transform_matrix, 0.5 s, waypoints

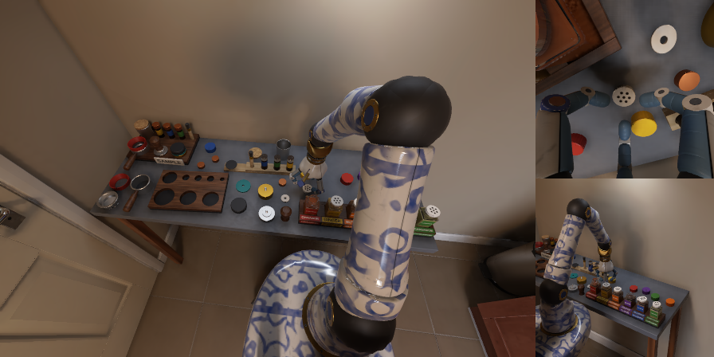R 478 60 851, 0 0 -100, 83 55 0, 44, tips 0 -30 133, 26 15 132, -26 15 133. Base. Camera 12 159 1519, 58 7 -81, 11 -99 0
matrix: -0.553 0.833 0.001 0.478 0.833 0.553 0.002 0.060 0.001 0.002 -1.000 0.851; gripper: 0.044; thumb: 0.000 -0.030 0.133; index: 0.026 0.015 0.132; middle: -0.026 0.015 0.133
base: 0.000 0.000 0.000

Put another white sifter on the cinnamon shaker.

matrix: -0.552 0.834 0.002 0.478 0.834 0.552 0.003 0.060 0.001 0.003 -1.000 0.830; gripper: 0.045; index: 0.027 0.016 0.132; middle: -0.026 0.015 0.132
